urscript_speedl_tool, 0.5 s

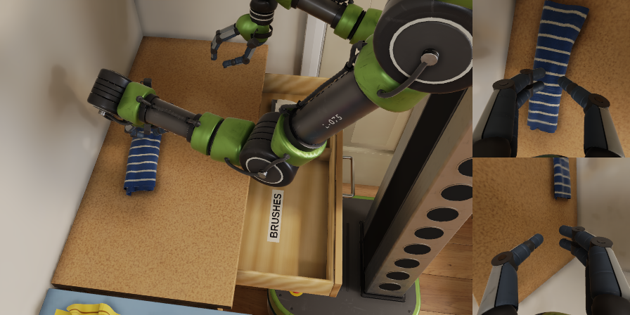R -63 831 894, -73 67 -15, -69 -72 10, 24, tips 0 -21 146, 12 20 147, -12 20 146. L -241 871 687, -21 92 33, 98 21 4, 20, tips 0 19 146, 12 -18 147, -12 -18 147. Base. Camera 1697, -2 82 57, 100 3 0

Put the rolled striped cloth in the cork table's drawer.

speedl(in_tool([0.015, 0.062, -0.058, 0.00, 0.00, 0.00]), a=5) # right
rq_move(207) # right
set_thumb([0.000, 0.000, 0.000]) # right
set_index([0.000, 0.000, 0.000]) # right
set_middle([0.000, 0.000, 0.000]) # right
speedl(in_tool([0.030, -0.019, -0.081, 0.00, 0.00, 0.00]), a=5) # left
rq_move(215) # left
set_thumb([0.000, 0.000, 0.000]) # left
set_index([0.000, 0.000, 0.000]) # left
set_middle([0.000, 0.000, 0.000]) # left
set_base([0.000, 0.000, 0.000])
